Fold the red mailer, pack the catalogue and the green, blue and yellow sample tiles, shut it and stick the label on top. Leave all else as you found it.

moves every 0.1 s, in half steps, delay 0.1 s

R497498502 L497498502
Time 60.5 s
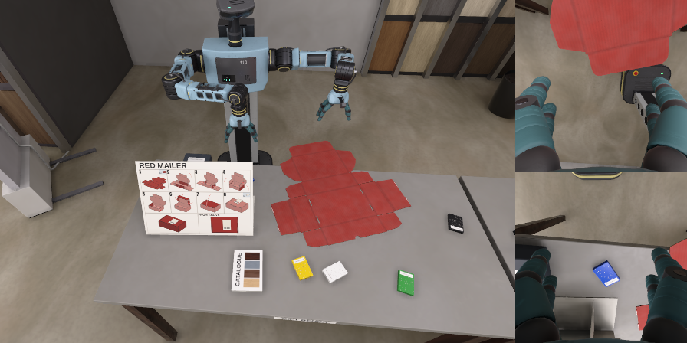C550 R484712476500600500600500501112t519434631i519566631m481566631r481434631e414666508 L588701498501600500400501499112t519566631i519434631m481434631r481566631e603669569

R497494502 L497494502
R497484502e503486501 L497484502e499484498
R499468503e503470501 L499466503e499468498
R499450503e504456499 L499450503e501454497
R499438503e504446499 L498438504e499444496
R497438502e503442501 L497438502e499440496
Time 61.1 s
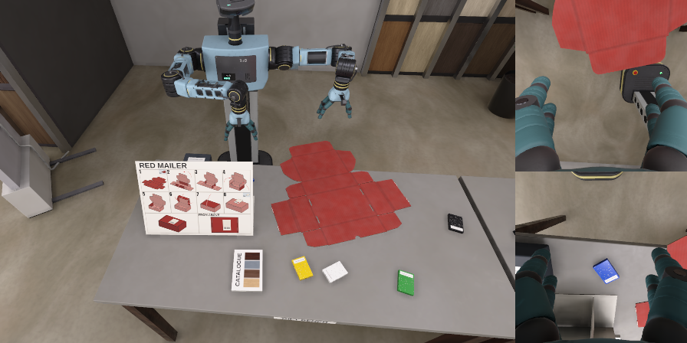C550 R484708476500600500600500501112t519434631i519566631m481566631r481434631e414662508 L588696498500600500400500499112t519566631i519434631m481434631r481566631e603666569

R497440502e503442501 L497438502e499440496
R497444502e503446501 L498442501e499442498
R498448501e503450501 L498448501e499448498
R499454503e503456501 L498452501e499452498
R498458504e502460499 L498458504e499456498
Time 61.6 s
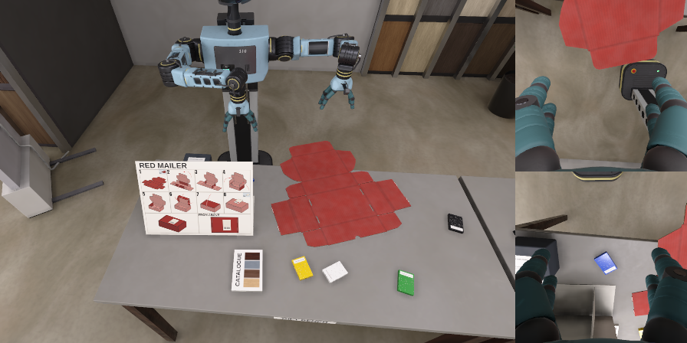C550 R483695476500600500600500501112t519434631i519566631m481566631r481434631e414651508 L588684498500600500400500499112t519566631i519434631m481434631r481566631e603654569

R498456504e502458499 L498456504e500454500
R497450502e502452499 L498450504e500450500
R497450502e502448499 L497448502e499446498
R497456502e502450499 L497454502e500448500
R497472502e502466499 L497470502e500462500
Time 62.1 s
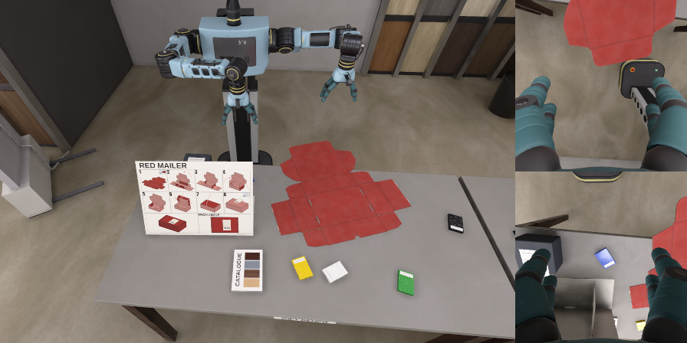C550 R484686476500600500600500501112t519434631i519566631m481566631r481434631e414641508 L588674498500600500400500499112t519566631i519434631m481434631r481566631e603644569

hold
hold
hold
hold
hold
hold
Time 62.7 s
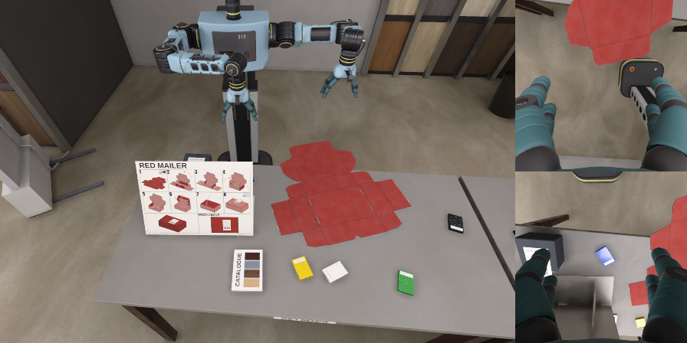C550 R483682476500600500600500501112t519434631i519566631m481566631r481434631e414637508 L588671498500600500400500499112t519566631i519434631m481434631r481566631e603639569

B503503501
B507509502
B513516503
B518522504
R506500498 B523527505
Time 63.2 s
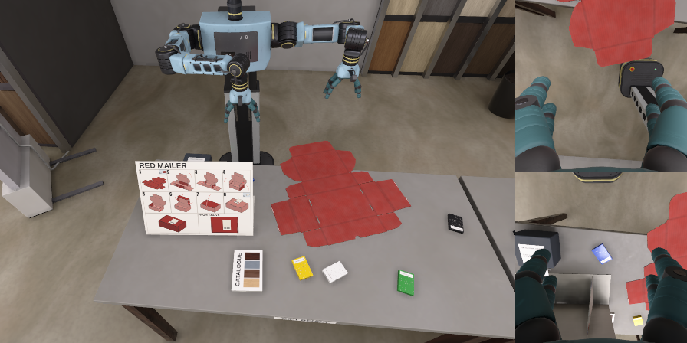C550 R488682473500600500600500502112t519434631i519566631m481566631r481434631e418637505 L592670495501600500400501499112t519566631i519434631m481434631r481566631e606639567

B527532506
B531538507
B534543508
B537547509
B541550510
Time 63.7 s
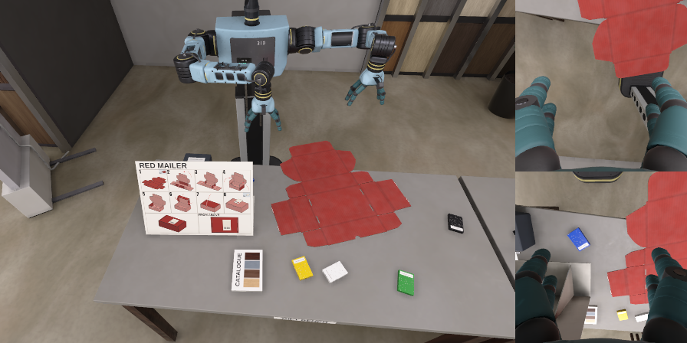C550 R510682458500600500600500504112t519434631i519566631m481566631r481434631e438636490 L614671483501600500400501496112t519566631i519434631m481434631r481566631e625639556

B543553511
B545555511
B546557511
B548558511
B548558511
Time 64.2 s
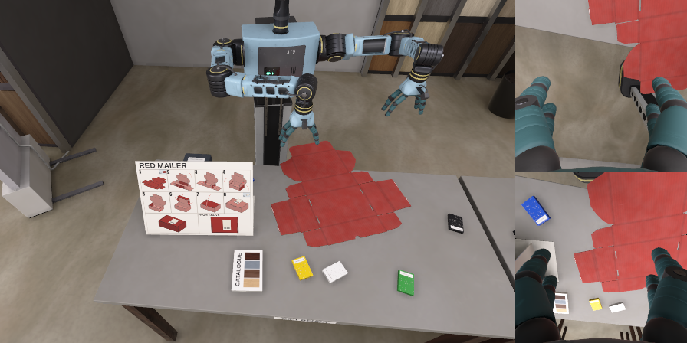C550 R545682437500600500600500508112t519434631i519566631m481566631r481434631e470636466 L648671466500600500400500492112t519566631i519434631m481434631r481566631e654639540

B547558511
B546557511
B545555511
B543552511
B540550510
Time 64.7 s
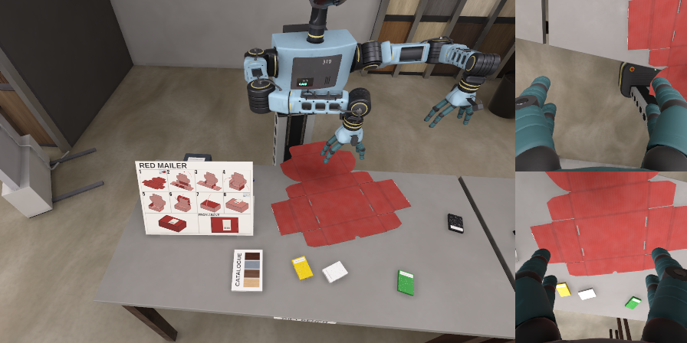C550 R581682416500600500599500512112t519434631i519566631m481566631r481434631e505636443 L683671449500600500401500488112t519566631i519434631m481434631r481566631e686639524

B538546509
B534542508
B530537507
B526532506
B522527505
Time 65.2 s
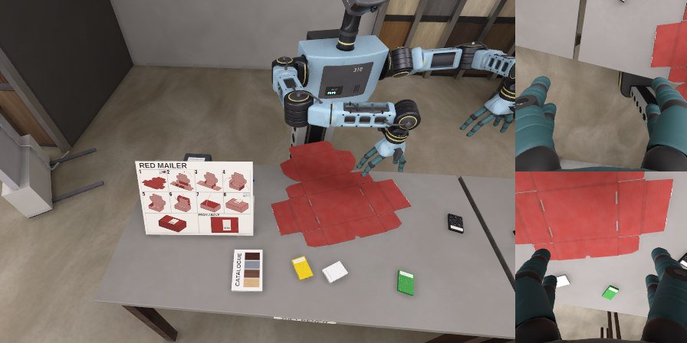C550 R609682402500600500599500515112t519434631i519566631m481566631r481434631e533636425 L710671438500600500401500485112t519566631i519434631m481434631r481566631e712639512

B517521504
B512515503
B507508502
hold
hold
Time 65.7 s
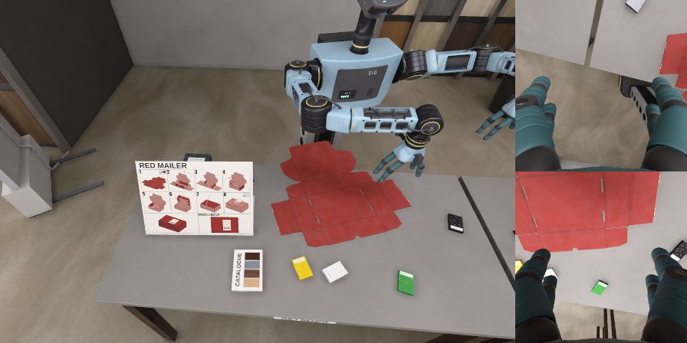C550 R620682397500600500599500516112t519434631i519566631m481566631r481434631e546636418 L720671434500600500401500484112t519566631i519434631m481434631r481566631e723639507

hold
hold
hold
hold
hold
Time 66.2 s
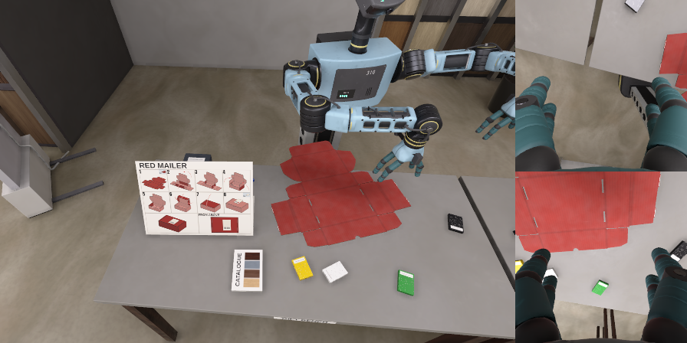C550 R619682397500600500599500516112t519434631i519566631m481566631r481434631e546636418 L720671434500600500401500484112t519566631i519434631m481434631r481566631e723639507

hold
R468506503500534500500 L458510495
R442516501500568500500 L424522485500498500500
R421524501500596500500 L395534478
R412526500500604500500e422512500 L384534476
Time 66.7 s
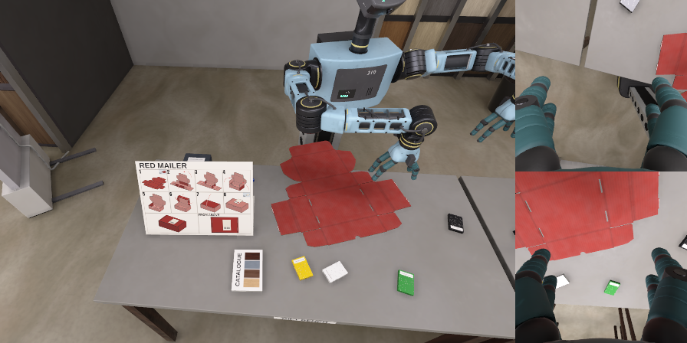C550 R615684397500600500600500494112t519434631i519566631m481566631r481434631e542637418 L713673433501600500401501484112t519566631i519434631m481434631r481566631e723639506

R413524501500606500500e423510504 L382536477
R416524502500606500500e424506509 L383538478498498501500
R417524503500606500500e426508512 L385538477
R416524502500606500500e422508517 L385538477
R415524500500606500500 L384538476499498503500
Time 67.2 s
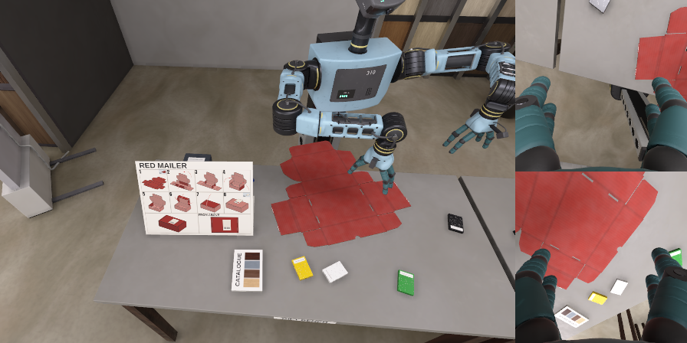C550 R597689397500600500567500426112t519434631i519566631m481566631r481434631e525639419 L689681427501600500402501483112t519566631i519434631m481434631r481566631e722632497

R415524500500604500500 L382536477499496503500e469458419
R416524502501604502500 L382536477e461458415
R418524501500606500500 L385536477
R418522501500606500500 L385538477498498501500
R419522502500606500500 L386538476
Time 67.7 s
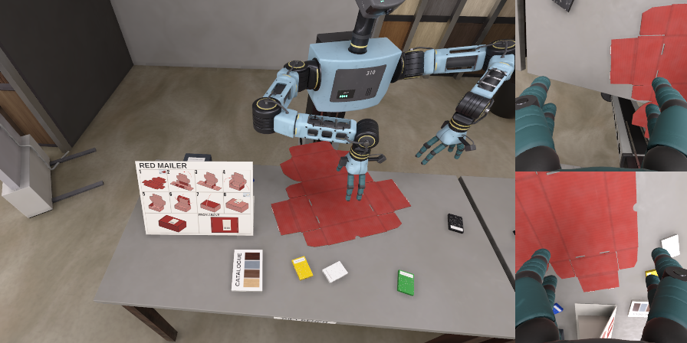C550 R580695396500600499497499400112t519434631i519566631m481566631r481434631e510642423 L665689421501600501402501481112t519566631i519434631m481434631r481566631e716624480

R419522502502606499500e440508536 L384538476498498501500
R421524501500606500500e446502537 L384538476
R421524501500606500500 L384538476498498501500e420494412
R422524503500604500500 L385538477e414500418
R422522503500604500500 L386536476499498503500e411502423
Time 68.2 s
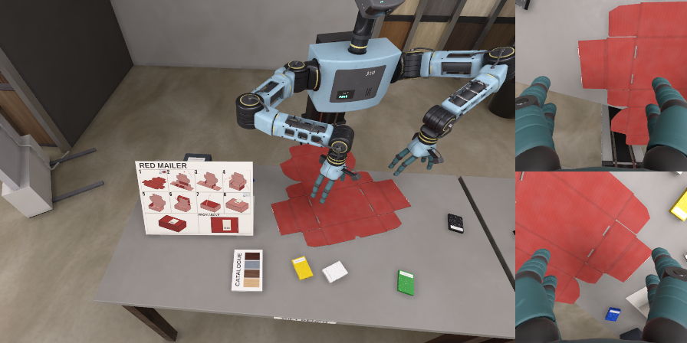C550 R563700396500600500428500431112t519434631i519566631m481566631r481434631e496643431 L641698416501600501402501480112t519566631i519434631m481434631r481566631e702621461

R426522502501600502500 L392536477499498503500e414514431
R448514502501572502500 L421524484
L458512492497498502500
hold
hold
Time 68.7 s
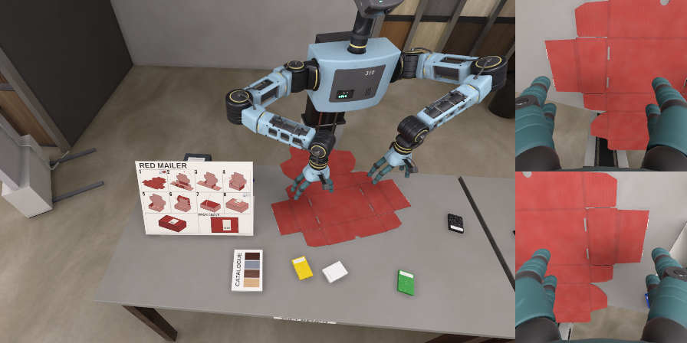C550 R551703396500600500402500478112t519434631i519566631m481566631r481434631e488644439 L624703412501600501402501479112t519566631i519434631m481434631r481566631e687622448

hold
hold
hold
hold
R501498504
